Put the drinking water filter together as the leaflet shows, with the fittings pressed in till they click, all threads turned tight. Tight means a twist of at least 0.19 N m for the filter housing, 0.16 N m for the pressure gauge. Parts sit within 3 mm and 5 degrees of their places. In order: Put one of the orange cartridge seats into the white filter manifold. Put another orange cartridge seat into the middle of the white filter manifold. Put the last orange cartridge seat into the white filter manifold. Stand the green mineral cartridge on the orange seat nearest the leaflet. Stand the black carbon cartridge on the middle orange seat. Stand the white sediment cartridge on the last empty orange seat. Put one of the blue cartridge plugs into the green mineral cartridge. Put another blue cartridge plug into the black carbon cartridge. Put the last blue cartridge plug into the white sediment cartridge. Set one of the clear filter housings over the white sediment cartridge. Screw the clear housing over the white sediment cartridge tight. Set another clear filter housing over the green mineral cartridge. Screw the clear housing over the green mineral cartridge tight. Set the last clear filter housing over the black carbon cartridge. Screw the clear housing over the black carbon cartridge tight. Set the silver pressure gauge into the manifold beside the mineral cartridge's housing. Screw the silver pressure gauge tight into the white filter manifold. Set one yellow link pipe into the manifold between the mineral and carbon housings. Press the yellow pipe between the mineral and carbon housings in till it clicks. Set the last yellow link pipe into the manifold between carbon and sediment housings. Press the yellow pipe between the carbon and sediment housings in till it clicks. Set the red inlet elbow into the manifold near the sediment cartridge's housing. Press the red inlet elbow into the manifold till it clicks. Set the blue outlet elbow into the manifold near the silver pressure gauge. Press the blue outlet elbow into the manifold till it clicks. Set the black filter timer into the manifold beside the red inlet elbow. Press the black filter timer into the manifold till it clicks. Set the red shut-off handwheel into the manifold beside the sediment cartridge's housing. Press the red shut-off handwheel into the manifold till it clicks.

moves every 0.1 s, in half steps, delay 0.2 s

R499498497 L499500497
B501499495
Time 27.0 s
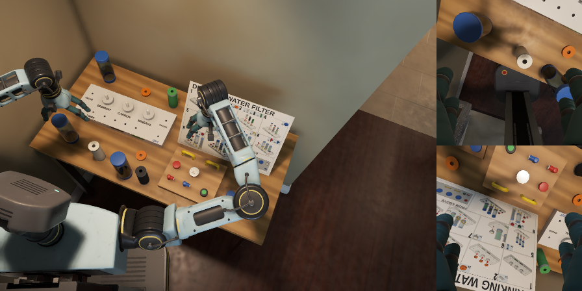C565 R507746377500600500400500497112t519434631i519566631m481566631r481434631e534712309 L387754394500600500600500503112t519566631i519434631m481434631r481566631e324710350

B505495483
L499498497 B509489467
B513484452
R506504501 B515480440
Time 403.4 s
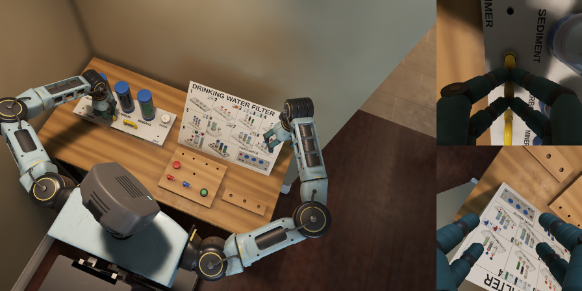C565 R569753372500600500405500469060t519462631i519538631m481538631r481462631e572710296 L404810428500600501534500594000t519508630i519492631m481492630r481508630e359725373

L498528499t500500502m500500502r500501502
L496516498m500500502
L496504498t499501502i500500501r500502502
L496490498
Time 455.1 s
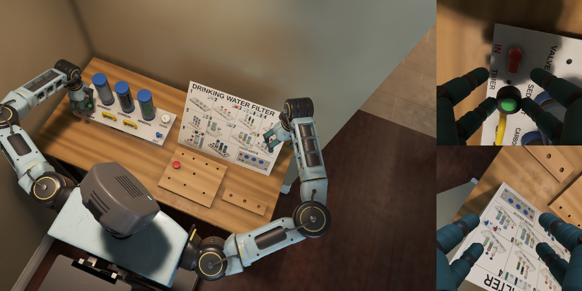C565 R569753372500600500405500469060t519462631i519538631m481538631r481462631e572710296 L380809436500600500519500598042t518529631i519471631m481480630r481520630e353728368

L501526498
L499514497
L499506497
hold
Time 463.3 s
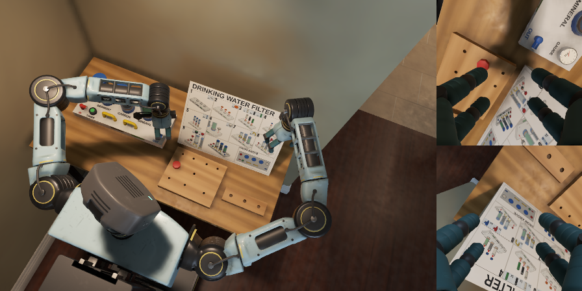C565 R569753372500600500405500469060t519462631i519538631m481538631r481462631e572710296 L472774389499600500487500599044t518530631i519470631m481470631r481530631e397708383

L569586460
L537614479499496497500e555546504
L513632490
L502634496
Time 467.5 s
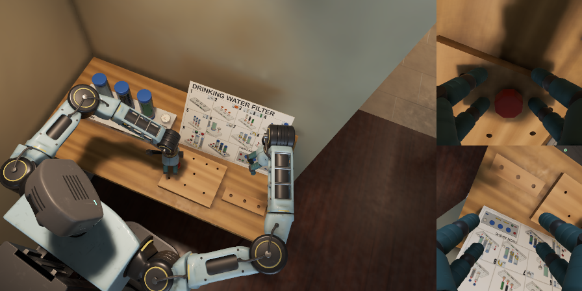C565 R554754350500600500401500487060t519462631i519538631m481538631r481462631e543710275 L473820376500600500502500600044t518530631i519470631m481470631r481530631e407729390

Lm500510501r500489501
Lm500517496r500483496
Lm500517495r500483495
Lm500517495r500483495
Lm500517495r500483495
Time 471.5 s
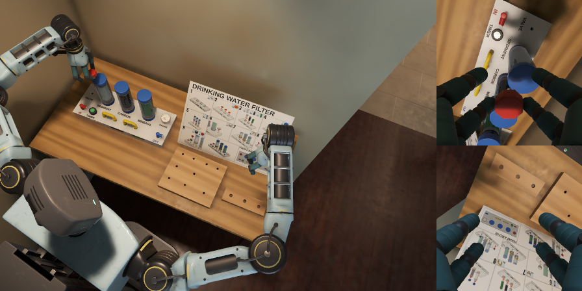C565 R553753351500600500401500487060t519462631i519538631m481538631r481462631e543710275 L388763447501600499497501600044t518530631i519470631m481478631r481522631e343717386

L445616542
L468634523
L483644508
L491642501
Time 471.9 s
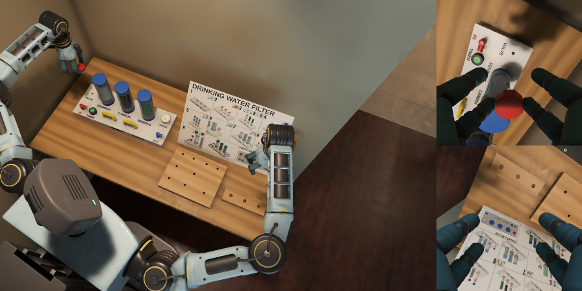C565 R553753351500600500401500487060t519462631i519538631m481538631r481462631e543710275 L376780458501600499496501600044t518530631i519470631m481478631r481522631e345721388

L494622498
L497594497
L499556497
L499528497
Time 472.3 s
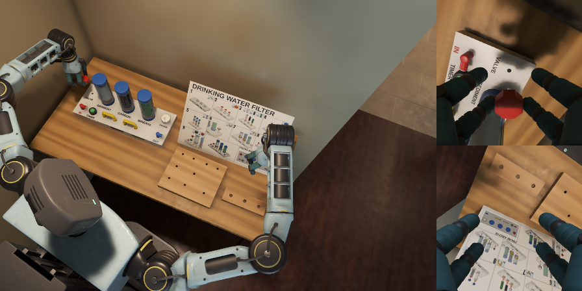C565 R553753351500600500401500487060t519462631i519538631m481538631r481462631e543710275 L375799458500600499496501600044t518530631i519470631m481478631r481522631e346728389

hold
hold
hold
hold
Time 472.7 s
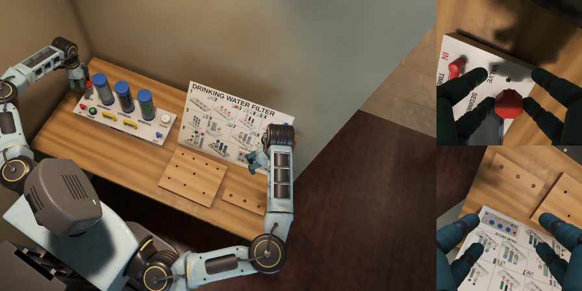C565 R553753351500600500401500487060t519462631i519538631m481538631r481462631e543710275 L375804458500600500496500600044t518530631i519470631m481478631r481522631e347729390

L502510496502500501500e507498505
L504522495
L506536496
L504542495
L503536497
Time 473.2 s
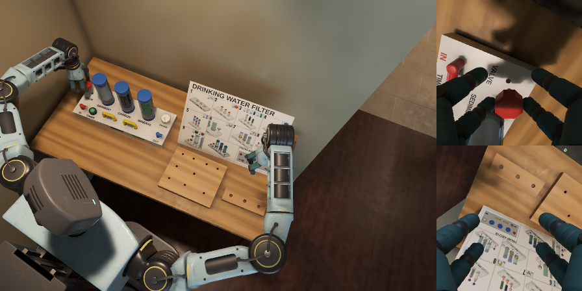C565 R553753351500600500401500487060t519462631i519538631m481538631r481462631e543710275 L375806458500600500496500600044t518530631i519470631m481478631r481522631e348729390

L502528496
R499498497 L502520496
L500516496
hold
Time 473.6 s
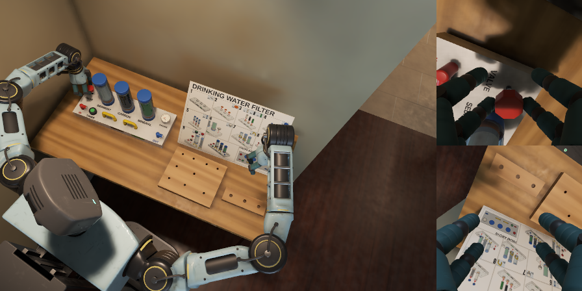C565 R553753351500600500401500487060t519462631i519538631m481538631r481462631e543710275 L376813458500600500496500600044t518530631i519470631m481478631r481522631e349731391

L501504498
hold
hold
L499498497
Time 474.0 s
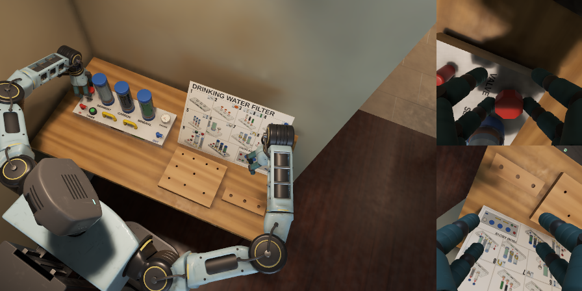C565 R553753351500600500401500487060t519462631i519538631m481538631r481462631e543710275 L376814458500600500496500600044t518530631i519470631m481478631r481522631e350732391

hold
hold
hold
hold
L500496496
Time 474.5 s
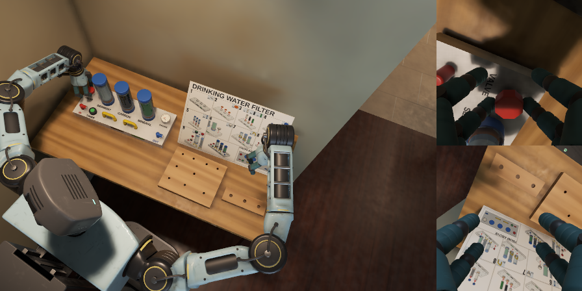C565 R553753351500600500401500487060t519462631i519538631m481538631r481462631e543710275 L376814458500600500496500600044t518530631i519470631m481478631r481522631e349732391

hold
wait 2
L499508497
L500516496
hold
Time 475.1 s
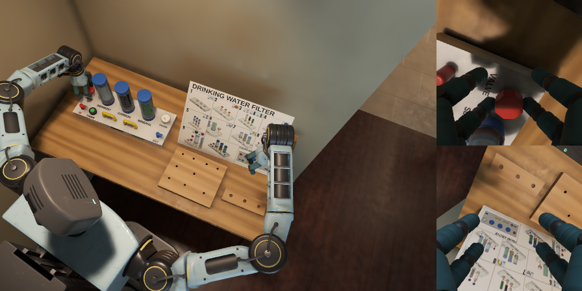C565 R553753351500600500401500487060t519462631i519538631m481538631r481462631e543710275 L376814458500600500496500600044t518530631i519470631m481478631r481522631e349732391

hold
hold
hold
hold
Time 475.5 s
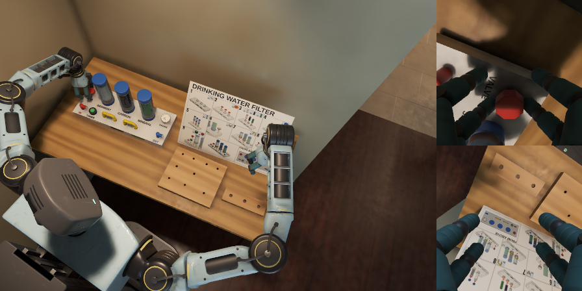C565 R553753351500600500401500487060t519462631i519538631m481538631r481462631e543710275 L376816458500600500496500600044t518530631i519470631m481479631r481522631e350733391

Lm500508498r500491498
Lm500499500r500499500
Lt500502500i500498500m500498500r500502500
Lt500505500i500495500m500496500r500504500
L501490498t500505500m500489500r500511499
L501480498t500502500i500497500r500511499
L500470500i500499500r500507500
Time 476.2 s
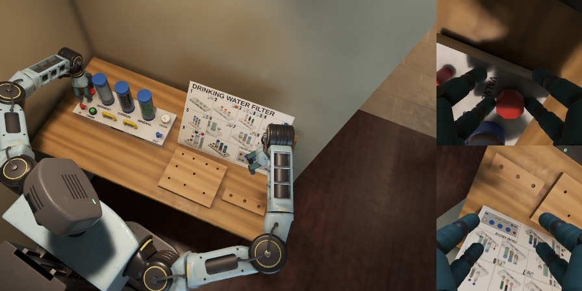C565 R553753351500600500401500487060t519462631i519538631m481538631r481462631e543710275 L376816458500600500496500600049t518533631i519468631m481476631r481526632e350732391

L500470500
L500476500
L501486498
Lr500499500
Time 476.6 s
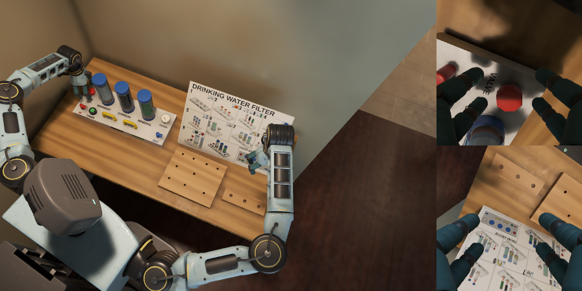C565 R553753351500600500401500487060t519462631i519538631m481538631r481462631e543710275 L376812458500600500496500600052t518534631i519466631m481467631r481535631e349731391

hold
hold
Lm500514501r500484500
Lm500511502r500488502
Lm500511502r500488501
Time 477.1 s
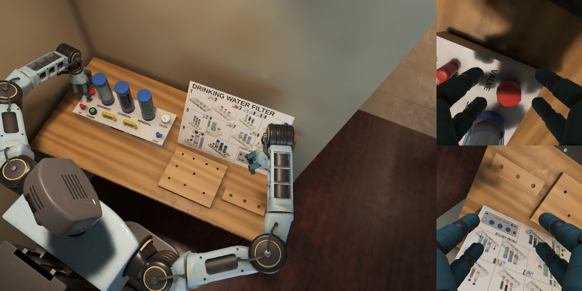C565 R553753351500600500401500487060t519462631i519538631m481538631r481462631e543710275 L376811458500600500496500600052t518534631i519466631m481467631r481534631e349731390

Lm500513500r500487500
Lm500514499r500485499
Lm500513499
Lm500508499r500493499
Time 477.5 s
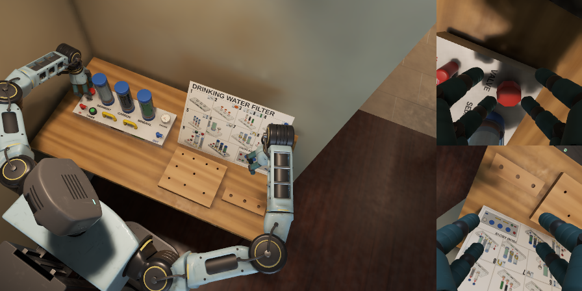C565 R553753351500600500401500487060t519462631i519538631m481538631r481462631e543710275 L376811458500600500496500600052t518534631i519466631m481482633r481518632e349731390

hold
hold
L501508498
L501518498
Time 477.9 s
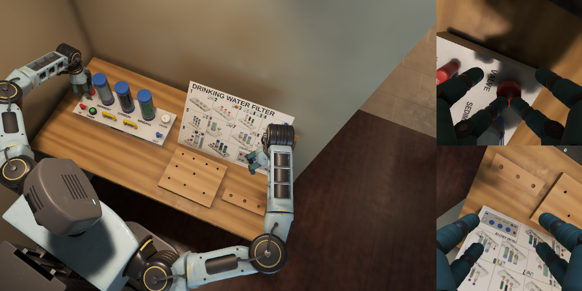C565 R553753351500600500401500487060t519462631i519538631m481538631r481462631e543710275 L376811458500600500496500600052t518534631i519466631m481492631r481509632e349731390

L499526497
L499530497
Lm500499500
L499526497497500501500m500497501
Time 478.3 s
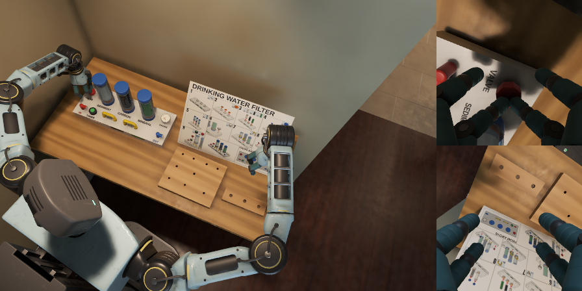C565 R553753350500600500401500487060t519462631i519538631m481538631r481462631e543710275 L376813458501600501496499600052t518534631i519466631m481493631r481508631e349732391

L498518499m500496502
L499508497m500495503r500499502
L499496497m500495504r500499503
L499490497
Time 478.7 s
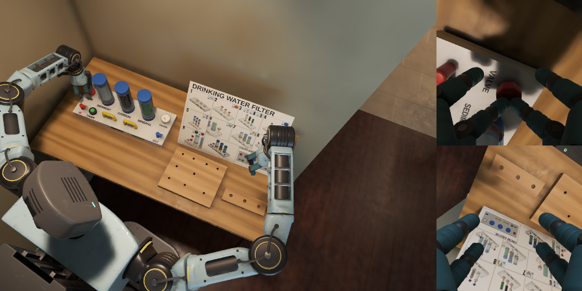C565 R553754350500600500401500487060t519462631i519538631m481538631r481462631e543710276 L376813458501600501496499600052t518534631i519466631m481492630r481508630e350732391

L498488495m500499500r500501500
Lm500501499r500503499
Lm500502498r500502498
Lr500501499
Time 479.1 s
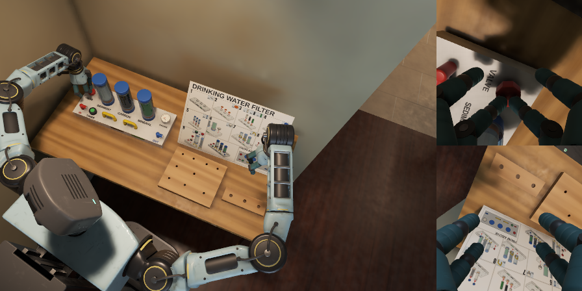C565 R553753351500600500401500487060t519462631i519538631m481538631r481462631e543710275 L376811458500600500496500600052t518534631i519466631m481491631r481508631e349731391

hold
Lr500499500
L501488498t500503500i500497500m500471501r500528501
L501470498
L500440496m500475500r500525500
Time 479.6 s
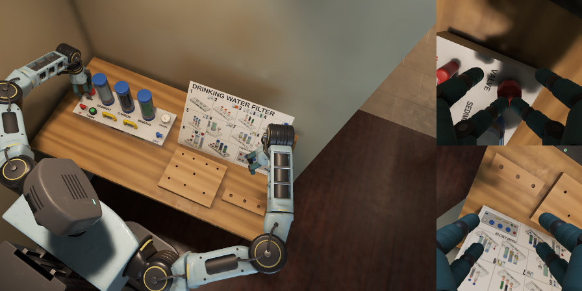C565 R553753351500600500401500487060t519462631i519538631m481538631r481462631e543710275 L376811458500600500496500600053t518535631i519466631m481488631r481512631e349731390

L499408493
L501382487
L500366480e474456484
L499362471
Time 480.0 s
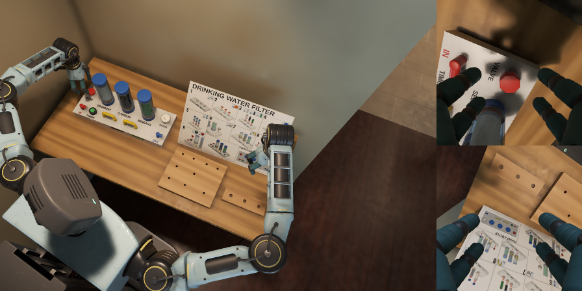C565 R553753351500600500401500487060t519462631i519538631m481538631r481462631e543710275 L376799458500600500496500600058t518537631i519463631m481464632r481537632e345727389

L501362463
L500364459
L499368456
L500402461
